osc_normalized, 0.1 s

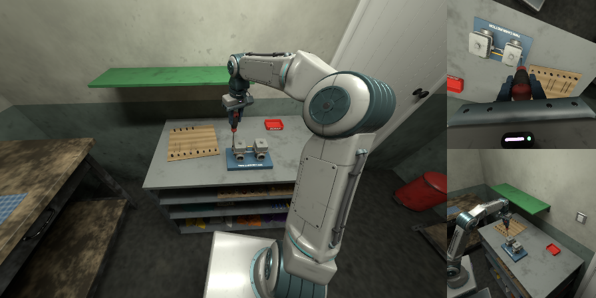R 555 183 286, 4 3 -100, -56 83 0, 31. Camera 3 161 672, 69 9 -72, 13 -99 0

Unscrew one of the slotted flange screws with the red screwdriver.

[0.008, -0.003, 0.000, -0.002, 0.001, 0.325, 0.59]
